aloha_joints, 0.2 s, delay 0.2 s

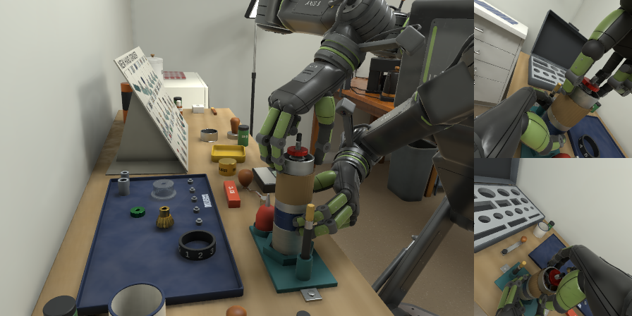R joints 99 13 -95 95 61 -85 90, 522 25 165, 1 1 -100, 100 -9 1, 55, tips 15 12 125, 24 81 125, 7 82 126, -10 40 66, -21 39 60. L joints 89 -1 -128 101 31 -109 -144, 520 25 73, 90 -22 -38, -24 -97 0, 47, tips 15 -16 124, 24 -78 125, 7 -78 125, -10 -42 56, -22 -42 51. Torso joints 371. Base. Camera 859 405 350, -49 -80 -35, -86 51 3
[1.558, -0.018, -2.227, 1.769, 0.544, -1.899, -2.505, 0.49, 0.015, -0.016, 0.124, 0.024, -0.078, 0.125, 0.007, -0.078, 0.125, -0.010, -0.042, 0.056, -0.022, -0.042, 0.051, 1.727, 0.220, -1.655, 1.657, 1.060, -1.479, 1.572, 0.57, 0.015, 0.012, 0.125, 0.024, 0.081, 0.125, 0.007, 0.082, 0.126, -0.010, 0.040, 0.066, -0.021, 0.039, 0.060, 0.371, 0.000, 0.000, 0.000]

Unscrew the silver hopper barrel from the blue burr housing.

[1.553, -0.021, -2.230, 1.768, 0.542, -1.897, -2.505, 0.34, 0.015, -0.047, 0.116, 0.022, -0.060, 0.121, 0.006, -0.061, 0.121, -0.010, -0.042, 0.056, -0.021, -0.041, 0.052, 1.744, -0.070, -1.700, 1.263, 1.257, -1.888, 2.194, 0.57, 0.015, 0.012, 0.125, 0.024, 0.081, 0.125, 0.007, 0.082, 0.126, -0.010, 0.041, 0.066, -0.021, 0.039, 0.060, 0.371, 0.000, 0.000, 0.000]
